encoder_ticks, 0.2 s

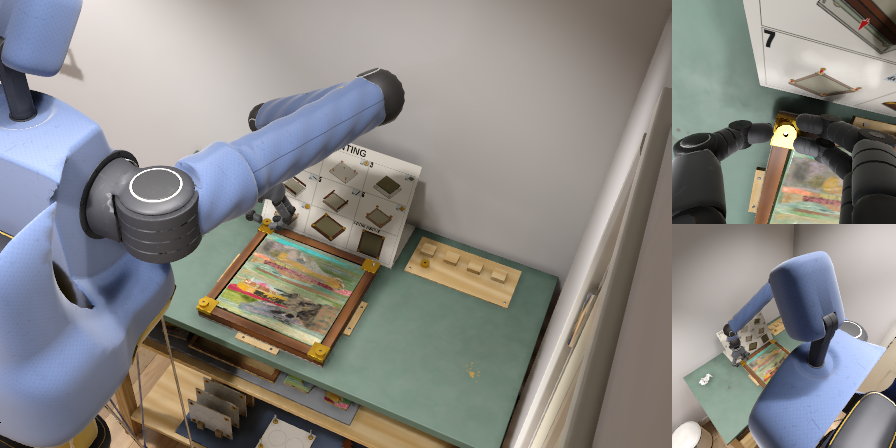R joints 89 21 -125 97 -55 -5 -114, 710 -77 45, 0 -1 -100, 16 -99 1, 24, tips 0 -24 159, 15 23 160, -15 23 160. Torso joints 929. Base. Camera -646 -861 1571, 66 28 -70, 43 -90 5
3064,2282,621,3151,1421,1990,747,24,0,-24,159,15,23,160,-15,23,160,929,0,0,2048

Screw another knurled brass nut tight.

3094,2264,569,3158,1469,2013,471,24,0,-24,159,15,23,160,-15,22,160,929,0,0,2048
